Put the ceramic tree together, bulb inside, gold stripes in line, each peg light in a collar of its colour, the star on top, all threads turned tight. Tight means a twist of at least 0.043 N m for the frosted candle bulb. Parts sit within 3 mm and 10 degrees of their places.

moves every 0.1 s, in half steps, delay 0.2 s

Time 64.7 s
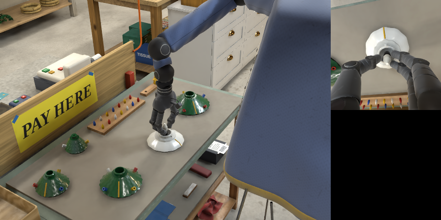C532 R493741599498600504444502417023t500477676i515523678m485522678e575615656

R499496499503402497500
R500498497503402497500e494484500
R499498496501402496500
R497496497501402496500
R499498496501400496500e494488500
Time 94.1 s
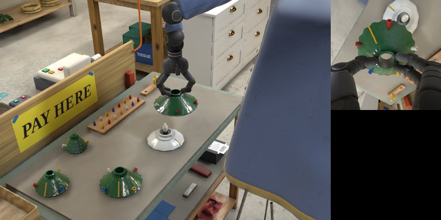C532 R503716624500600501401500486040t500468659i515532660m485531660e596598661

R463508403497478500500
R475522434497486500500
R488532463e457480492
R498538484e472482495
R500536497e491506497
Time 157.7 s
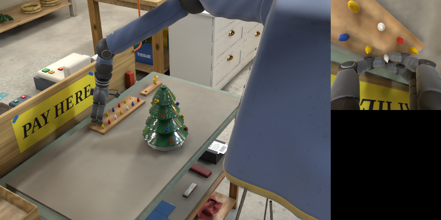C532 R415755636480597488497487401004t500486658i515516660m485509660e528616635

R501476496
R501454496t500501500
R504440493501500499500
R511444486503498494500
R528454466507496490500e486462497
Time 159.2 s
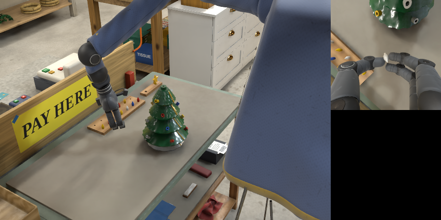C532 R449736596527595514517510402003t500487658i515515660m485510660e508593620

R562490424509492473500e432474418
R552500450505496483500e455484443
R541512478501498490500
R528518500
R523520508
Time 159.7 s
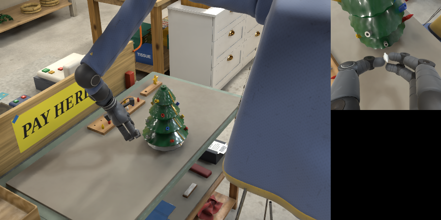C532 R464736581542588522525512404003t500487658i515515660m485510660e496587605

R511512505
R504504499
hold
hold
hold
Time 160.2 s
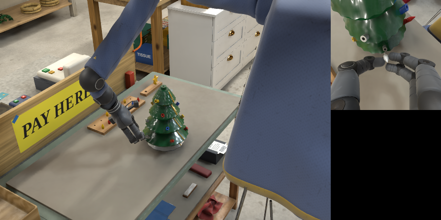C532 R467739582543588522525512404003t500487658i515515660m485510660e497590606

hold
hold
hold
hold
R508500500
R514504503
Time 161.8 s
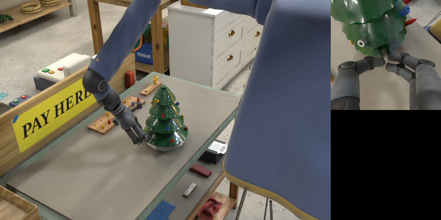C532 R470741584544587522525512404003t500487658i515515660m485510660e498591608

hold
R500500497
R501504499
R501506499
R501506499
R504504501
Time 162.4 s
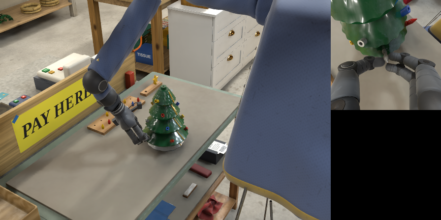C532 R470742584544587522525512404003t500487658i515515660m485510660e498592608

R507504501
R507504501
R507504501
hold
hold
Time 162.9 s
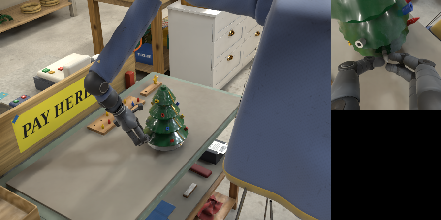C532 R471744585544587522525512404003t500487658i515515660m485510660e498593609

hold
hold
Ri500499500
R501498499t500498500i500502500m500502500
Rt500497500i500503500m500503500
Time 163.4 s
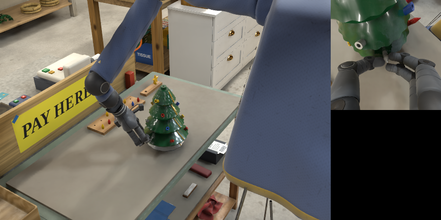C532 R471744585543587522525512404003t500487658i515515660m485510660e498593609

Rt500495500i500505500m500505500
Ri500503500m500506500
Ri500501500
Ri500499500
R494490492
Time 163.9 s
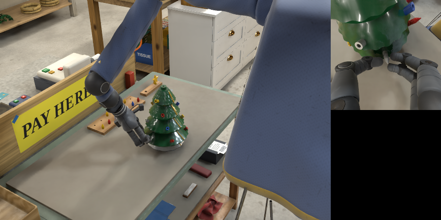C532 R471744585543587522525512404013t500482658i515519660m485516660e498593609

R483474483m500501500
R469468486503506506500
R462474499509518511500e499484499
R458486520514532520500
R454496536517542528500
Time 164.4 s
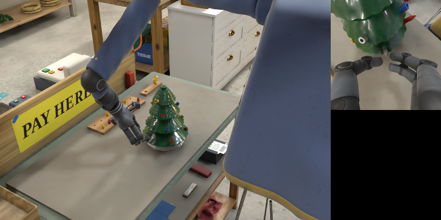C532 R465740584541588522519515403014t500481658i515518660m485518660e498590608

R450500546518550534500
R447500549516552535500
R448498548515554537500
R448498542512554537500e537510539
R448498542510554535500
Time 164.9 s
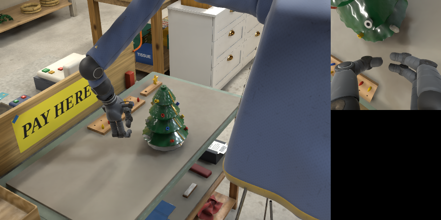C532 R451740596524595521469528409014t500481658i515518660m485518660e506592618

R450498540508556535500
R453500543505556535500
R451502545503556537500
R450504546501556537500e543526536
R448502547498556534500
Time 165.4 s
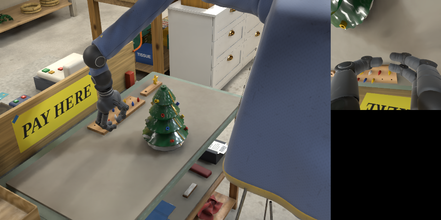C532 R437740608504598519421515441014t500481658i515518660m485518660e517596628

R447500546495554531500
R450504546493550530500
R458508537496536524500
R473518522497520514500
R486524506499508507500
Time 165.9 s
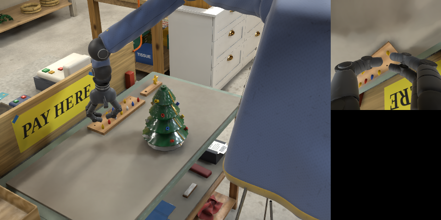C532 R423742621487598517402490483014t500481658i515518660m485518660e525604634

R496528499e493522493
R500520497
hold
R503500497
hold
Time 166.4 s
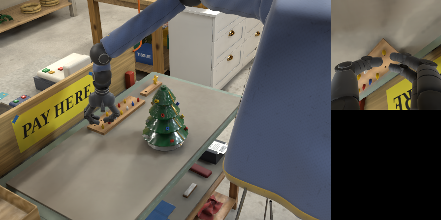C532 R421748622484597517402487486014t500481658i515518660m485518660e525608633

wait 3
R500496497
hold
hold
R501512499
R503528500501500499500
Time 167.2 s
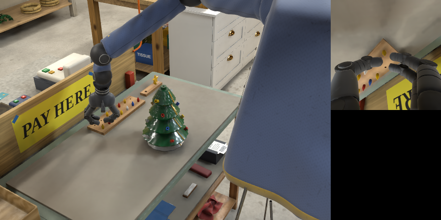C532 R421748622484597517402487486014t500481658i515518660m485518660e525608634

R503530500
R501520496
R500510497
R501504499t500504500i500495500m500496500
Rt500505500m500495500
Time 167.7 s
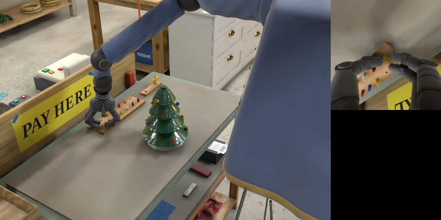C532 R421755622485597517402487486014t500481658i515518660m485518660e524612632

Ri500495499m500495500
Rt500503500i500495499m500495500
Rt500498500i500499500m500495500
Rm500495500
Rt500500499i500499500m500500499
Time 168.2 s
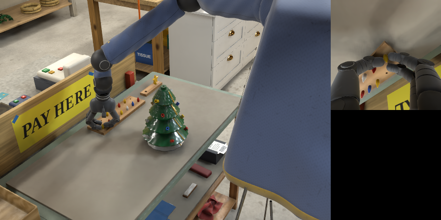C532 R421755622485597517402487486004t500485659i515513660m485511660e524613632

Rt500502500
R501494496
R501476496
R501456499i500498499
R504442499m500500501e504466507
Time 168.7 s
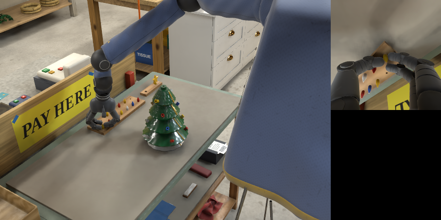C532 R422753622485597517402487486004t500485659i515514661m485511659e524612633

R511444494496498496500
R532454492488492486500m500499500
R558468492481486476500
R583474497471482467500
R598476503463478461500e501488504
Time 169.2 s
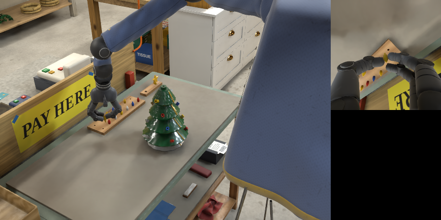C532 R429741621493599510402495481004t500485659i515513660m485510660e528603636

R605476507457476458500
R603478505456476460500
R596480504458480465500
R585484501466484472500e469502481
R562496496478490482500e471494481
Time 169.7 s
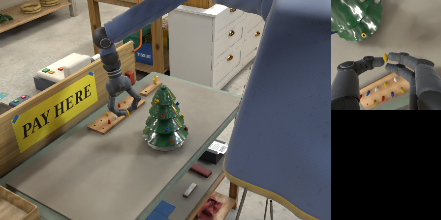C532 R456736622527593476410515459004t500485659i515513660m485510659e529601637

R542506491490496490500e487500487
R529514487e496512496
R522516485
R511510489
hold
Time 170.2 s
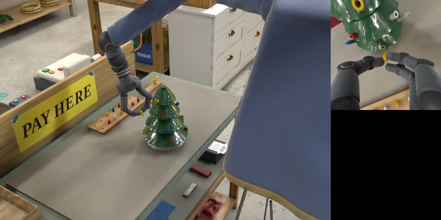C532 R467738620535588468413518453004t500485659i515513660m485510659e529600637

hold
hold
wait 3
R507500493
R514504488
R515506487
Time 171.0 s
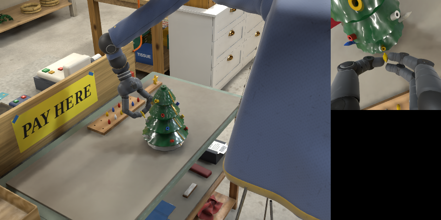C532 R468739620536588468413518453004t500485659i515513660m485510659e529601637

R513504487499500499500
R508502491
R503500494
hold
hold
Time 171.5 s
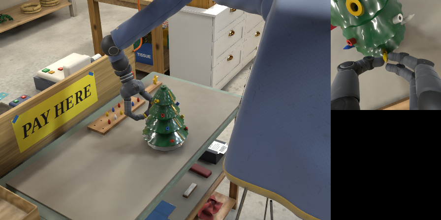C532 R471741618536587468414518453004t500485659i515513660m485510659e531602638

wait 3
R503500497
R504504496
R504506496
R503504497
R504504496
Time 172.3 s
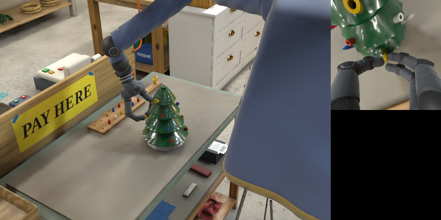C532 R471742617536587468414519453004t500485659i515513660m485510659e531603638

R507504493
R508504491
R507502493
hold
R501498496
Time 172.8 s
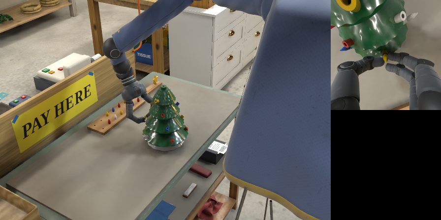C532 R472744616536587468414518453004t500485659i515513660m485510659e532604639

R500498497
hold
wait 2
Ri500499500
Rt500500499i500499500
Rt500498500i500502500m500502500
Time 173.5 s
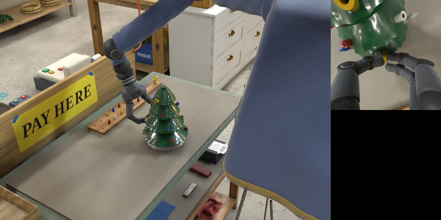C532 R472744616536587468414518453004t500485659i515513660m485510659e532604639

Rt500497500i500503500m500503500
Rt500496500i500505500m500505500
Ri500503500m500506500
hold
hold
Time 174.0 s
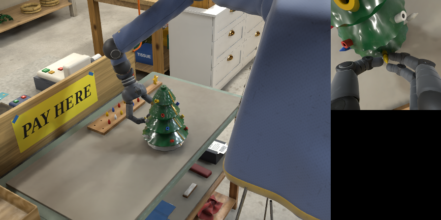C532 R472744616536587468414518453011t500482658i515517661m485514659e532604639

R494488503
R483474512
R468470516507504501500
R456478516518514504500e480486489
R444488518530524509500
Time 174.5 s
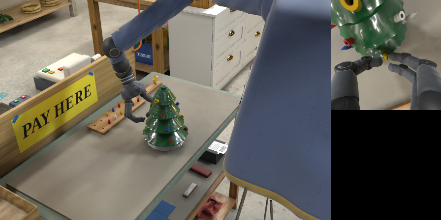C532 R468741619535588469413519455014t500481658i515518661m485517660e530602638

R432496518540534514500
R427500518544540518500
R425500517544542523500
R427502518543542528500e499504501
R427504518543544530500e493508496
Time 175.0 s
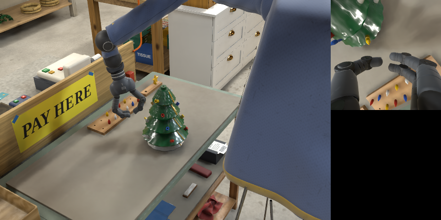C532 R452740624520597489403518486014t500481658i515518661m485517660e530600637

R428504517537542531500e489514492
R430502515532538531500
R444508512523528525500
R466518506513514515500
R484524502506506506500
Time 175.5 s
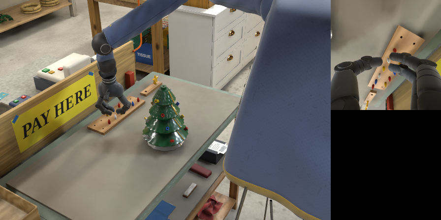C532 R432742631497598518404492525014t500481658i515518661m485517660e527603635

R496528499503502503500
R500520497
R501506499
hold
hold
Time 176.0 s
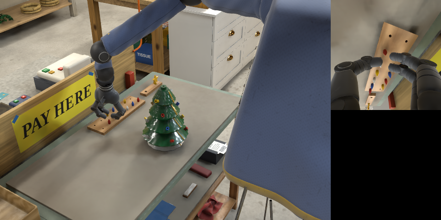C532 R429748632493597522405487529014t500481658i515518661m485517660e525607634

hold
hold
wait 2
R501514499e489512492
R501530499499500499500
R501530499
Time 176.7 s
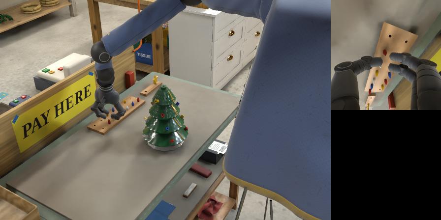C532 R429750632493597522405487529014t500481658i515518661m485517660e525608634

R500520497
R501512496
R501504499t500505500i500495499m500497500
R501498499t500506501m500496501
Rt500505500i500495500m500496501
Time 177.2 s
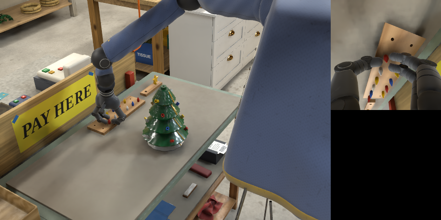C532 R429755632494597522405487529013t500482658i515517660m485517659e524611632

Rt500504500i500495500m500495500
Rt500498500i500501500m500495500
Ri500501500m500495500
Rt500500499i500499500m500500499
Rt500502499m500501499
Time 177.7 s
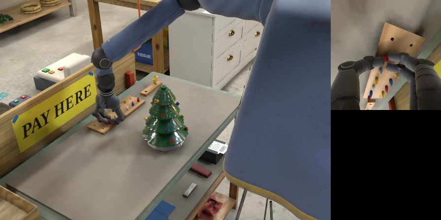C532 R429755632494597522405487529004t500485659i515514660m485510660e524612632

R500494497i500498500
R500476497
R501454499
R507440501501502501500i500498499e511464511
R520440503500504503500
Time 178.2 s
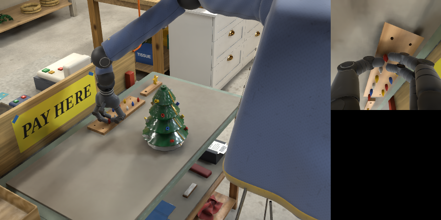C532 R429750632493597522405487529004t500486658i515513660m485511659e525609634

R545442513499510507500
R575448523497518511500
R597452529496524516500e617478566
R607456531495526517500
R611458529495528517500
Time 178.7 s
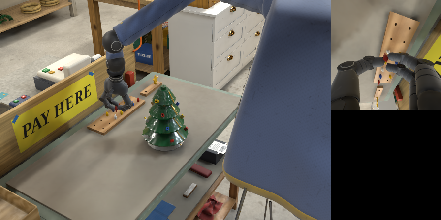C532 R444736637488597522411479540004t500486658i515513660m485511659e545599646

R612462528493528518500
R612468522492530517500
R612472517492530517500e648498532
R612474508492530520500e653496523
R613478498490532521500e661508514
